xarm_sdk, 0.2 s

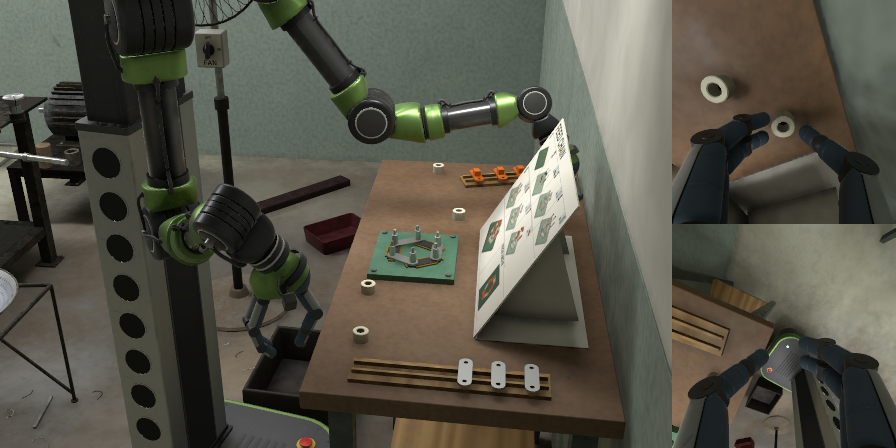R 360 -385 97, 0 0 -100, -77 -64 0, 33, tips 0 -26 145, 12 24 146, -12 24 146. L 677 354 34, -1 -1 -100, 94 -35 -1, 32, tips 0 25 146, 12 -24 147, -12 -24 147. Base. Camera 825 -1350 820, -32 84 -44, 94 35 -3
right.set_servo_cartesian([360.1, -385.1, 97.3, 180.0, -0.2, -50.1])
right.set_gripper_position(220)
right.move_thumb(0.0, -25.5, 145.4)
right.move_index(11.5, 24.1, 146.2)
right.move_middle(-11.5, 24.2, 146.4)
left.set_servo_cartesian([677.2, 353.8, 34.1, -179.6, 0.6, 69.6])
left.set_gripper_position(214)
left.move_thumb(0.0, 25.1, 145.5)
left.move_index(11.5, -23.6, 146.5)
left.move_middle(-11.5, -23.7, 146.7)
base.move(0.0, 0.0, 0.0)

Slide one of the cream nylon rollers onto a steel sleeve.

right.set_servo_cartesian([360.1, -385.3, 97.2, 180.0, -0.1, -50.1])
right.set_gripper_position(218)
right.move_thumb(0.0, -25.0, 145.4)
right.move_index(11.5, 24.2, 146.1)
right.move_middle(-11.5, 24.0, 146.3)
left.set_servo_cartesian([677.0, 353.7, 21.0, -179.7, 0.5, 69.6])
left.set_gripper_position(202)
left.move_thumb(0.0, 23.2, 145.5)
left.move_index(11.5, -21.7, 146.5)
left.move_middle(-11.5, -21.8, 146.7)
